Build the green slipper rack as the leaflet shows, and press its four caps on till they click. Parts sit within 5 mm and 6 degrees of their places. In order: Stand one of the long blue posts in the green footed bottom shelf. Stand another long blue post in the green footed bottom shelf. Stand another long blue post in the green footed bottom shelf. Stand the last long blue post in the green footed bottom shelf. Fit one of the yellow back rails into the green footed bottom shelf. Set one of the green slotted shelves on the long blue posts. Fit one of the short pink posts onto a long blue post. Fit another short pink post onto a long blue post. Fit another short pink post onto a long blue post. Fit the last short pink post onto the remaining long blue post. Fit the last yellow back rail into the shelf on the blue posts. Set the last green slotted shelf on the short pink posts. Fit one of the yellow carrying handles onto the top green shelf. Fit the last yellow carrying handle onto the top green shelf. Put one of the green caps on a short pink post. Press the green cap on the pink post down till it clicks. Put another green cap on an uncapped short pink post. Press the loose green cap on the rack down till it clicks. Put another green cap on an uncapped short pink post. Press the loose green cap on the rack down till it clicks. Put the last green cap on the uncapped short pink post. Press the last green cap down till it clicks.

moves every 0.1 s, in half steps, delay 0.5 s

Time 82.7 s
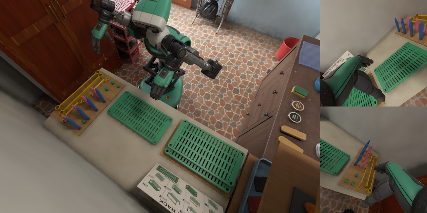C563 R422674437500600500434500424096t515488623i521606624m504606625r487607622l472604602e402660525 L504676363500600500566500575096t515512623i521394624m504394625r487393622l472396602e581683402

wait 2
Ri501500500r500489501l500498501
Ri502500500m501500500r500458494l502476507
Ri502500500m502500500r502437467l506446496
Rm502500500r503451448l507440468
Rl505463455
Rl501490466
Rl500500486
Rr500500495l500501494
R502492502 L502492502
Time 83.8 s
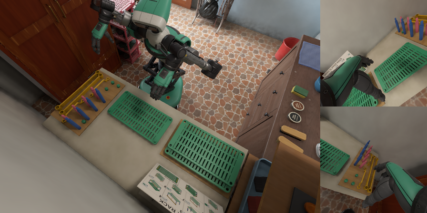C563 R422674437500600500434500424096t515488623i523605624m505606625r488561612l474575609e402660525 L504676363500600500566500575096t515512623i521394624m504394625r487393622l472396602e581683402

R504478504r500500498e496496492 L504478504e494494494
R504462506498500502500r500500499e496486488 L504460504498500502500e490482494
R504448504e500474490 L504446504e488470494
R502444504e504468490 L504444504e484464494
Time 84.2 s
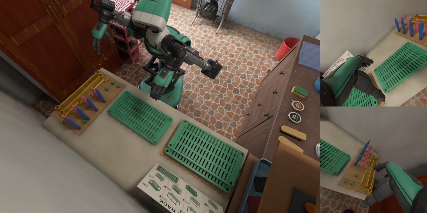C563 R422674437500600500434500424096t515488623i523606624m506606625r490540571l478538563e402660525 L504676363500600500566500575096t515512623i521394624m504394625r487393622l472396602e581683402

R502446502e506462494 L502446502e486460498
R500454500e508458500 L498454500e492458502
R500460498e508462502 L500458500e496460504
R498462498e506466500 L500462500e494466502
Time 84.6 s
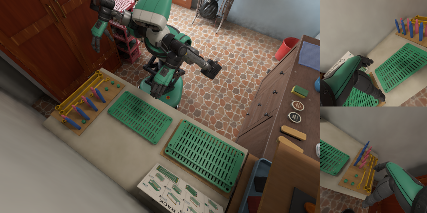C563 R423669437499600499434499424096t515488623i523606624m506606625r490540567l479539560e401659524 L504672364499600499566501575096t515512623i521394624m504394625r487393622l472396602e580681401

R498460498e506464500 L500460498e492464502
R498456500e508460502 L498458498e490462502
R500462500e508462502 L498460500e490464502
R500466500e506468500 L498466500e488470500
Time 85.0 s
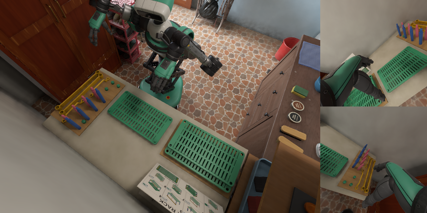C563 R423658438499600499434499424096t515488623i523606624m506606625r490540566l479539560e403652523 L505661364499600499566501575096t515512623i521394624m504394625r487393622l472396602e578674401

R498470496e504470498 L498468498500500498500e486474500
R496476496502500498500e502472500 L496476496e488478500
R496490496e500486498 L496490496e488494498
Le494504498
